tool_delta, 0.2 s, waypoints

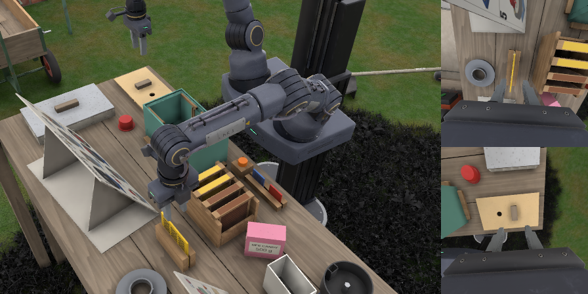R -244 866 1344, 0 100 0, -61 0 79, 45. L -71 874 654, 1 100 1, 77 -1 64, 35. Base. Camera 1049, 3 71 71, 100 -4 0

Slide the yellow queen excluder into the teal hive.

R500500500500500501500 L499494521501500504500 B500500500
